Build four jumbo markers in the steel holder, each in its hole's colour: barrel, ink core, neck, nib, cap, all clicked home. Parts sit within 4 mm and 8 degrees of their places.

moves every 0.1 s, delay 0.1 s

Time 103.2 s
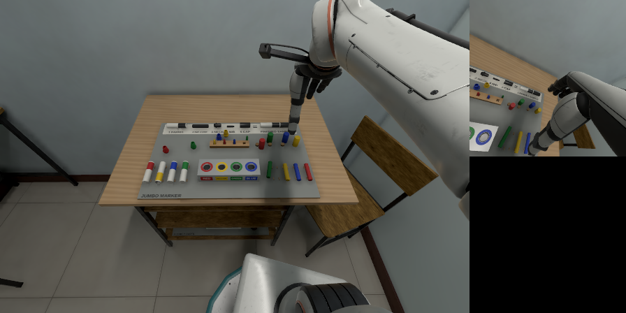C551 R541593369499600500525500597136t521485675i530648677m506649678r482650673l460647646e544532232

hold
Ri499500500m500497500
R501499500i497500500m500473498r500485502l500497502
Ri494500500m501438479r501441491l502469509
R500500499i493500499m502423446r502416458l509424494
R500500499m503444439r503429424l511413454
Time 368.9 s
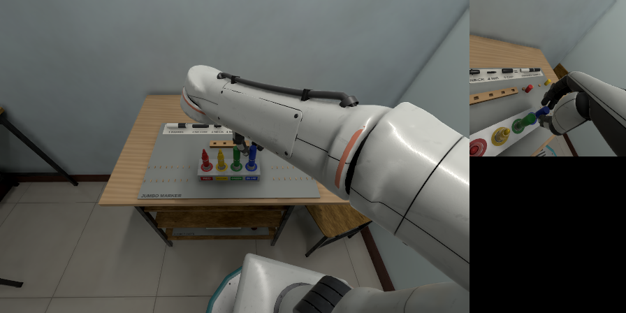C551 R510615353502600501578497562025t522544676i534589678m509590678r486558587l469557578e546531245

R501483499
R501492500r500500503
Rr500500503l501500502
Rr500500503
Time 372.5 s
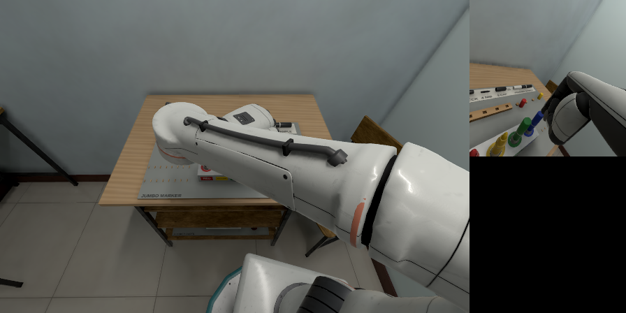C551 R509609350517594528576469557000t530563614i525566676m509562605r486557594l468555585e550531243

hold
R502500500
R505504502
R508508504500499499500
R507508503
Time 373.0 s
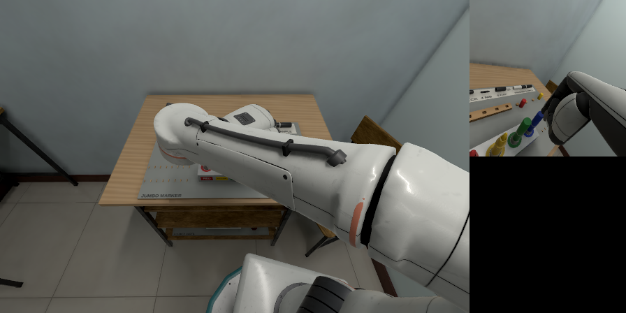C551 R510610351517594528576469557000t530563614i525566676m509562605r486557594l468555585e550531243

R503506501
R501505500
R501505500
R501506499
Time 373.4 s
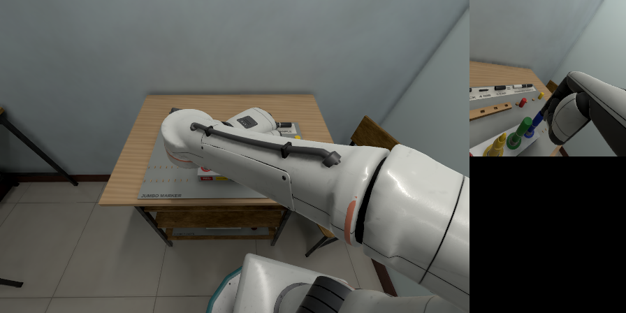C551 R511613352518594529575468558000t530563614i525566676m509562605r486557594l468555585e550531243

R501508499
R501512499499500500500
R501515499i500501500
R501517499
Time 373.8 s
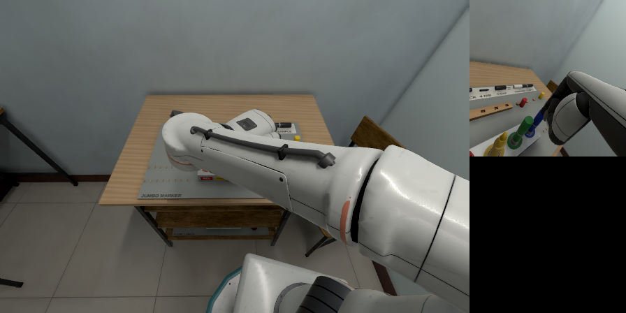C551 R514612352518594529576468556000t530563614i524569677m509562605r486557594l468555585e550529243

R502519499i500499500
R502519499i500498499
hold
Ri501497499
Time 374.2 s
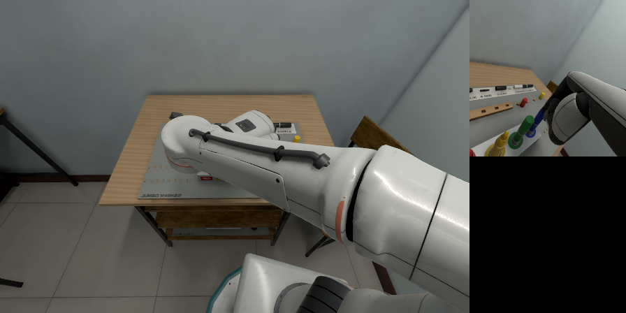C551 R513612352519593530576467556000t530563614i524572678m509562605r486557594l468555585e549529244

hold
R503519499i500498499
Ri500497499
R503518499
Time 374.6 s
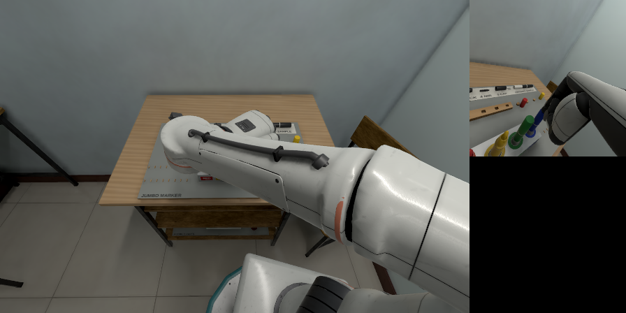C551 R513612352519593530576466556000t530563614i524571677m509562605r486557594l468555585e549529244

R503513499
R503507499i501496499
R502501500
R502495500i501497499
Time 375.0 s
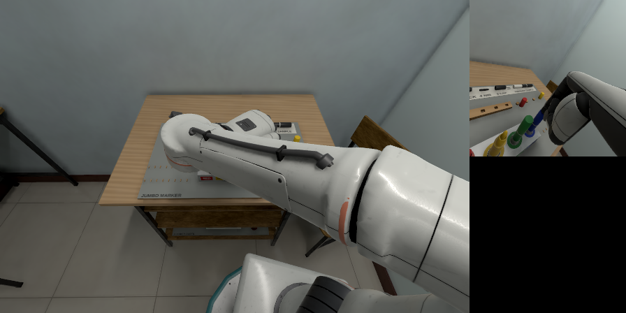C551 R511614352518594529575467558000t530563614i525568677m509562605r486557594l468555585e549531244

R502487500i500497498
R502479500i500499500
R501477500i499502501
R501479500i499503502
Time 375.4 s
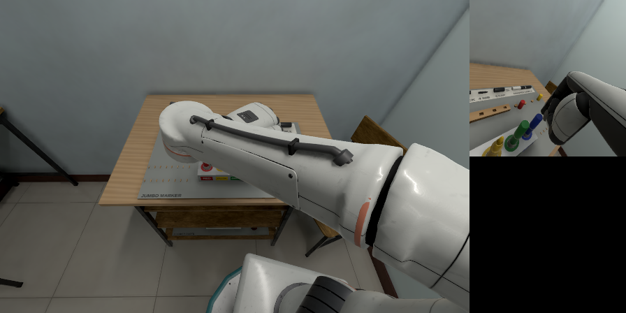C551 R511608352518594528575468558000t530563614i525566676m509562605r486557594l468555585e551531242

R501487499
hold
hold
R501500500i500499500
hold
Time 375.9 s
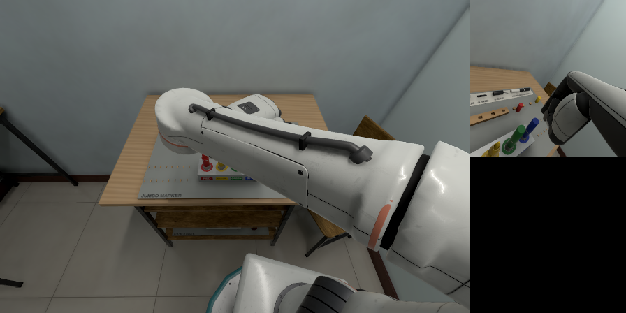C551 R511603352518594528575469558000t530563614i524568677m509562605r486557594l468555585e552531241

Ri500500501
R501500500500499500500
R501500500500500500500
hold
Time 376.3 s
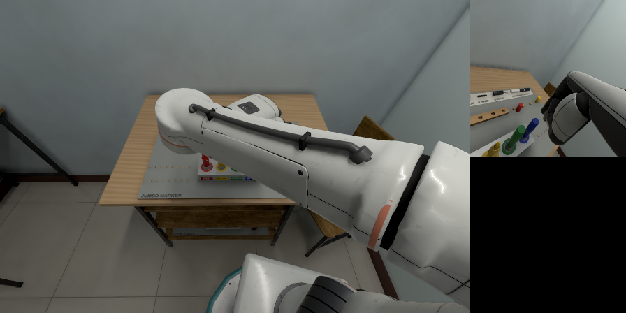C551 R511603352518594528575468558000t530563614i525566676m509562605r486557594l468555585e552531241

hold
R500495499
R500490499
R501486499
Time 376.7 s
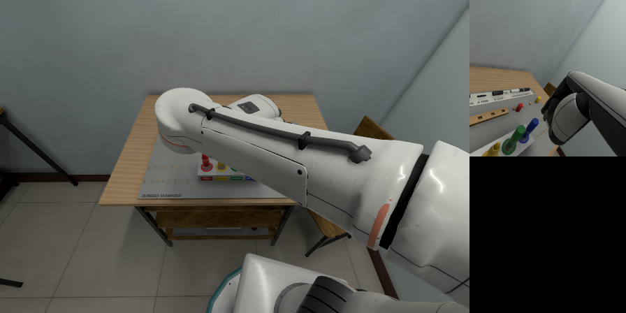C551 R511603352518594528575468558000t530563614i525566676m509562605r486557594l468555585e552531241

R501485500
R501487500
R501492500
R502496499
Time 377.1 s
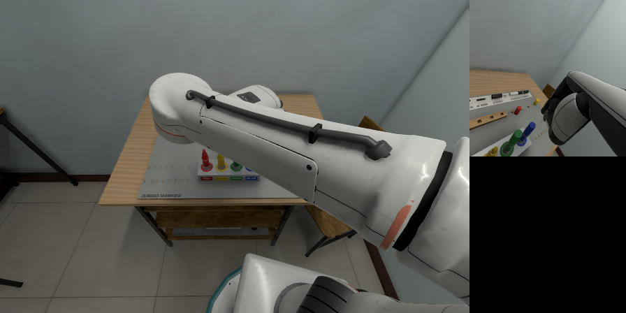C551 R511597352518594528575469558000t530563614i525566676m509562605r486557594l468555585e553531240

hold
hold
hold
R500500500
hold
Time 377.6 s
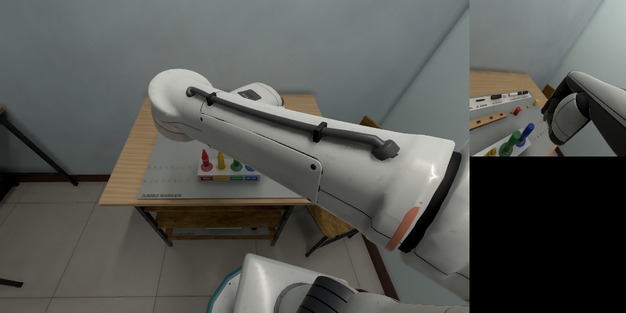C551 R511596352518594528575468558000t530563614i525566676m509562605r486557594l468555585e553531240

Rt500501506i499514504m500500506
Rt497489541i497539507m498507532
Rt493456562i504564505m498539562l501500500
Rt493431551i506563498m499575562
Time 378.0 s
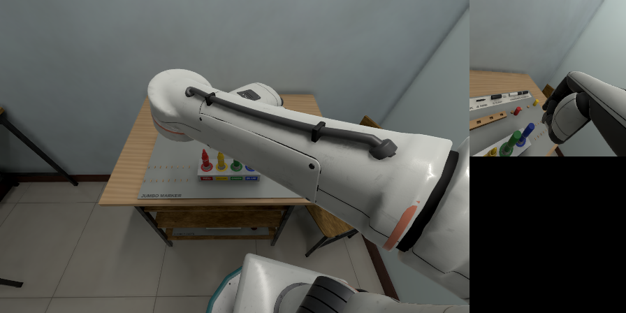C551 R511596352518594528575468558000t528560640i523590682m507564627r486557594l468555585e553531240

Rt495434521i505541495m502570538l502500500
Rt498463501i504523495m501544510
Rt499486498i505510498m501522500
Rt500494499
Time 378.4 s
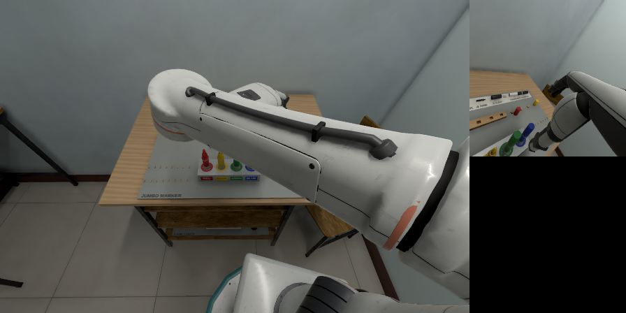C551 R511596352518594528575468558134t522488676i530647677m508640678r486557594l470555585e553531240

Rt500497499
hold
hold
hold
hold
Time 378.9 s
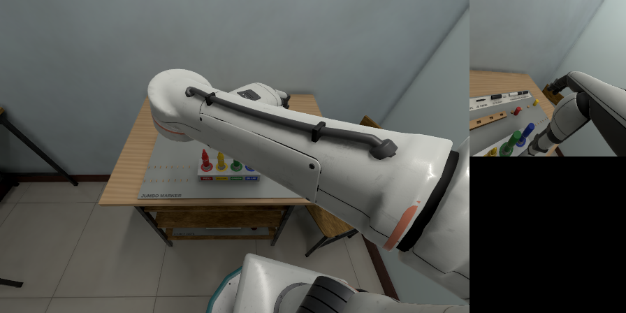C551 R511596352518594528575468558136t522485675i534649677m509649678r486557594l470555585e553531240

R503494501t500509501i500492501m500496500
R507490504t500515501i500487501m500490500
R516494510t500516501i500485501m500488500
R525503517t499514500i500488500m500488500
